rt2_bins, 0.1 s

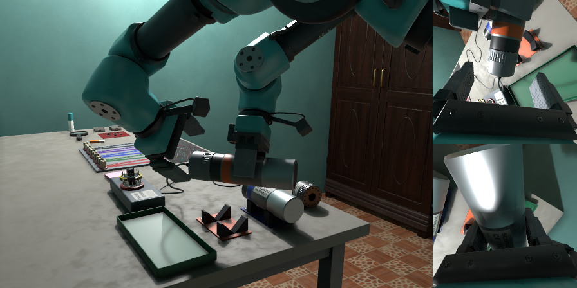R 636 12 142, -11 41 -91, -23 88 42, 58. L 732 81 184, -16 -73 -67, -18 68 -71, 94. Camera 297 616 359, 55 -80 -23, -83 -56 0

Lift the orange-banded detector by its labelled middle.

0 128 128 128 128 128 128 125 128 122 123 128 128 128 14
